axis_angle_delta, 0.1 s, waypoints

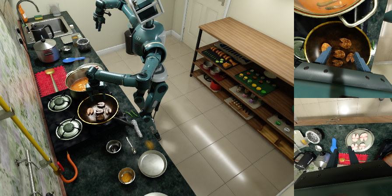R 384 -329 1206, 26 -9 -96, -41 89 -19, 30. L 466 368 1075, 0 0 -100, -100 4 0, 71. Base. Camera 383 1293 1992, -18 -67 -72, -97 26 0

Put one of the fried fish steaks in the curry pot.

right position: 0.1 0.0 -0.1
left position: -0.4 -0.4 -1.2; rotation: -0.07 -0.02 -1.00 3.6
base: 0.0 0.0 0.0
